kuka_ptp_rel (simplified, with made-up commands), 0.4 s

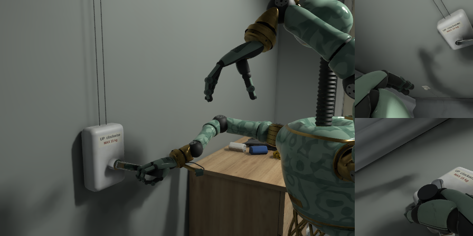R joints 100 50 67 104 12 33 -101, 539 -147 1031, 58 4 -81, 73 41 55, 0, tips 24 59 89, 19 69 88, 4 71 94. L joints 153 20 78 57 112 101 -143, 378 120 1329, 0 0 -100, -100 -1 0, 81, tips 13 10 103, 18 -89 104, 3 -89 105. Torso joints 724. Camera 594 647 1367, -19 -97 -15, -98 19 0

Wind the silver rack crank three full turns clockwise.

R: PTP_REL {A1 -6.31, A2 -18.49, A3 -2.00, A4 -20.07, A5 2.35, A6 -0.69, A7 1.29}
R: GRIP(2.7)
R: SET_thumb({thumb_x -0.4, thumb_y -9.3, thumb_z 5.4})
L: PTP_REL {A1 0.10, A2 0.70, A3 0.04, A4 0.54, A5 0.04, A6 -0.03, A7 -0.11}
